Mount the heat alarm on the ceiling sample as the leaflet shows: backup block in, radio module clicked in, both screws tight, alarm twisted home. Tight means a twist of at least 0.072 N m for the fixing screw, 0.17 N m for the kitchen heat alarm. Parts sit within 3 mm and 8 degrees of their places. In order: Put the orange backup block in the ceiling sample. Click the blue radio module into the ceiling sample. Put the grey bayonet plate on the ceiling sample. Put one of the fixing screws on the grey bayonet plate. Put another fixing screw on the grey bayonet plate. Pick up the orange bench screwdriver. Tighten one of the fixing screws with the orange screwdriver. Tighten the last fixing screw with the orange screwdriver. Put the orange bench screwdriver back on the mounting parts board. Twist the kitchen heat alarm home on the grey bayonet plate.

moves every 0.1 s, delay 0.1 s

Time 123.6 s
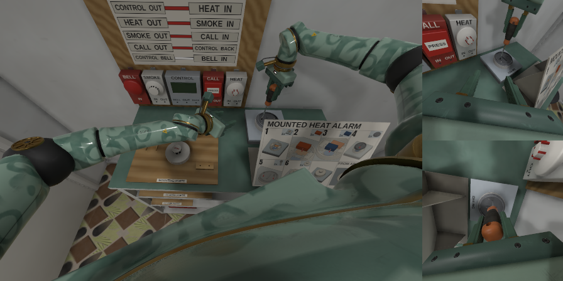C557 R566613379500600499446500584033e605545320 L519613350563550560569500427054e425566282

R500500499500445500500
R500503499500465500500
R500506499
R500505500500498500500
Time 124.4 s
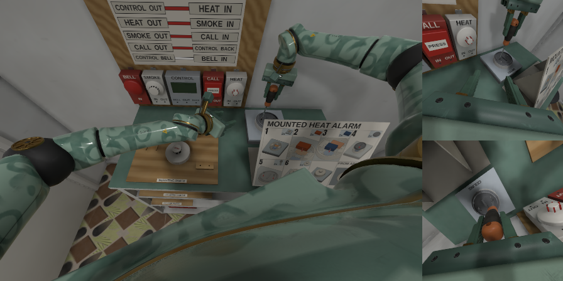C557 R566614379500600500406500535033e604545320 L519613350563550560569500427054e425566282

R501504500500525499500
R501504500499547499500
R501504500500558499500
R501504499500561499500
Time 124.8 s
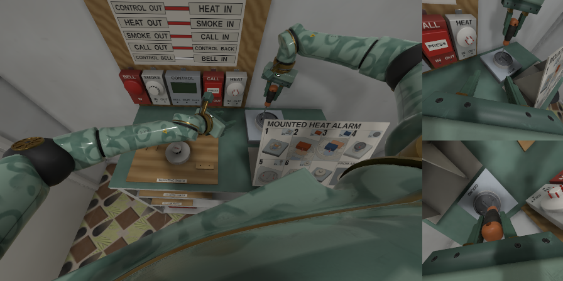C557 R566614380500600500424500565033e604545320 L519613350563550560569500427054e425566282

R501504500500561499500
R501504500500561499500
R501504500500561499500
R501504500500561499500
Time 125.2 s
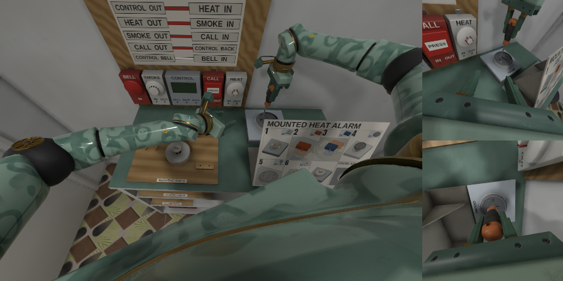C557 R566614380500600499503501600033e604547320 L519613350563550560569500427054e425566282

R501504500500560499500
R501504500500560499500
R501504499501561499500
R501504499501559499500
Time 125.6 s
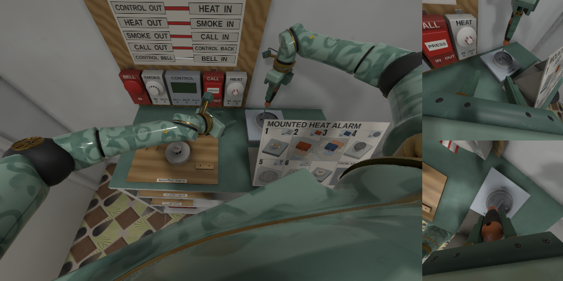C557 R566614380500600499586500551033e604550320 L519613350563550560569500427054e425566282

R501504500500550499500
R501504500500542499500
R501504500500537499500
R501504500500536499500
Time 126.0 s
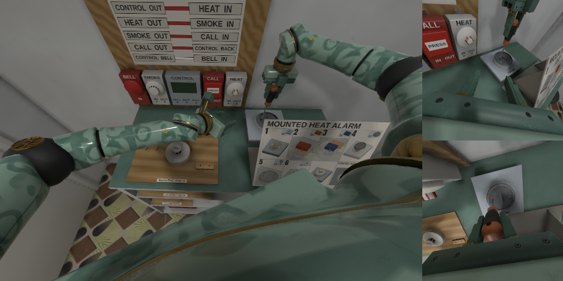C557 R566614380500600499600500490033e604552319 L519613350563550560569500427054e425566282

R501504500500536499500
R501504499500535499500
R500500500500498500500
hold
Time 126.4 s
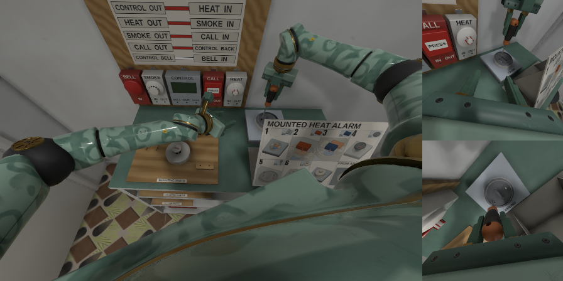C557 R566614380500600499582499443033e604553319 L519613350563550560569500427054e425566282

hold
hold
hold
R500501500501506500500
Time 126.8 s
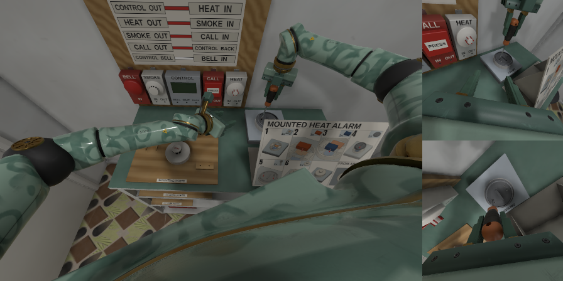C557 R566614380500600499589499455033e604552319 L519613350563550560569500427054e425566282

R501502499501512500500
R501503499501514500500
R500503500501513500500
R500503501500508499500
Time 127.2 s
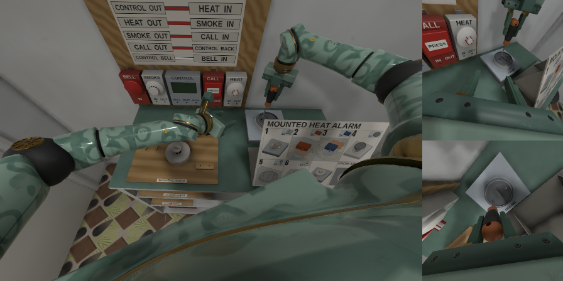C557 R566614380500600500583500444033e604553319 L519613350563550560569500427054e425566282

R500503501
R501503500501502500500
hold
hold
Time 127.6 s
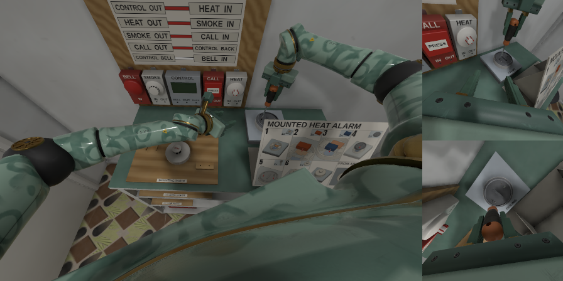C557 R566614379500600500579500438033e604553319 L519613350563550560569500427054e425566282

R500503501
R500502501
R500500501
R501496500500499500500
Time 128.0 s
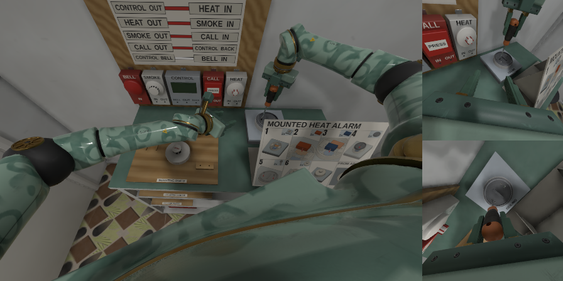C557 R566614379500600500578500438033e604553319 L519613350563550560569500427054e425566282

R502492500500493500500
R503489500501485500500
R505492499501469500500
R507496499500454500500
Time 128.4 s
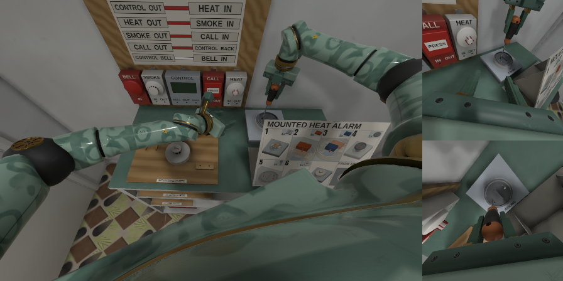C557 R567612379500600500588500452033e606551318 L519613350563550560569500427054e425566282

R509499500499447501500
R509499500500446501500
R509499499500446501500
R509499498500446500500
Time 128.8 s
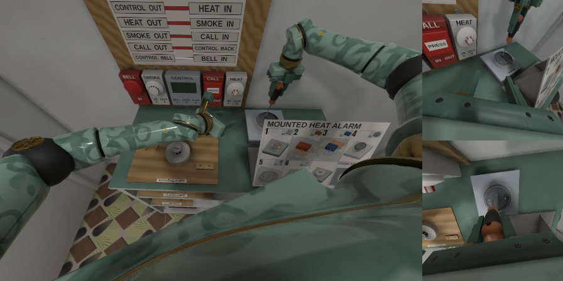C557 R570611379500600500598500518033e607549317 L519614350563550560569500427054e425566282

R509499499500446500500
R509499500500445501500
R509499499500445501500
R509499499500445500500
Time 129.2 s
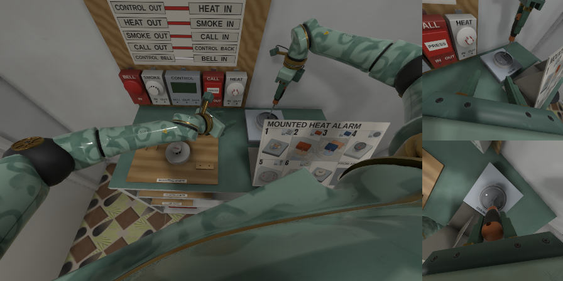C557 R575611379500600500545500589033e609546316 L519614350563550560569500427054e425566282

R509499499500445500500
R509499499500446500500
R509499499500446501500
R509499499500446501500
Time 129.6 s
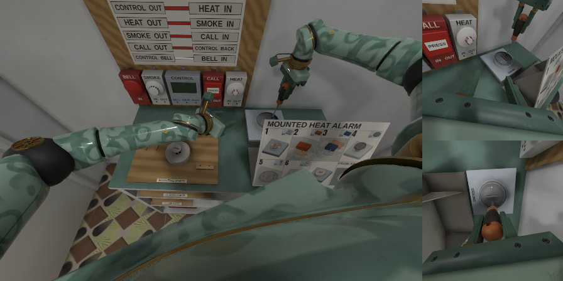C557 R578611379500600500475500597033e610545315 L519613350563550560569500427054e425566282

R509500499500447500500
R508500499500451500500
R506501500500465500500
R503502500500481500500
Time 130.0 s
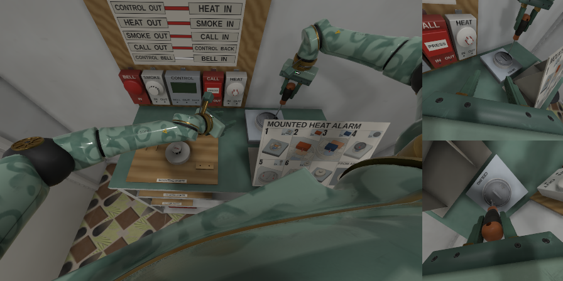C557 R582611379500600500411499545033e612543314 L519613350563550560569500427054e425566282

R501504499500492500500
R500505499
R500504499
R500503500
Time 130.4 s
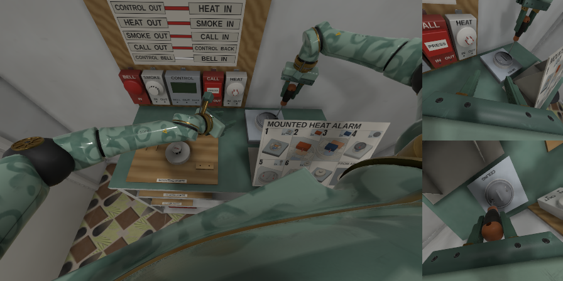C557 R583613379500600500406500535033e612544314 L519613350563550560569500427054e425566282

R500503500500500500500
hold
hold
hold
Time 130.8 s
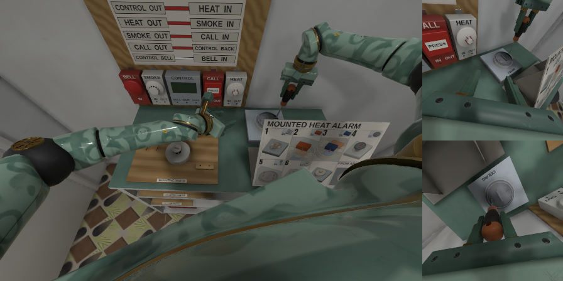C557 R583613379500600500406500535033e612544314 L519613350563550560569500427054e425566282

R500503500501513500500
R500503500501525500500
R501503500500530500500
R501503500500532500500
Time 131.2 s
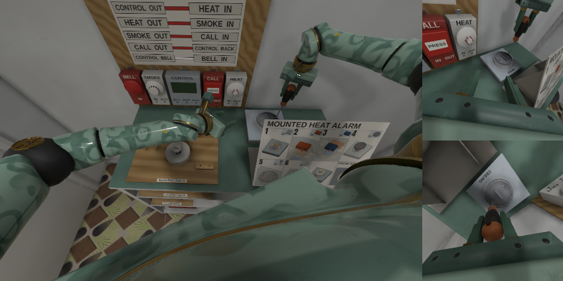C557 R583613379500600500417500555033e612544314 L519613350563550560569500427054e425566282

R500503500500543499500
R500503500501554499500
R501503500501559500500
R501503501501560500500
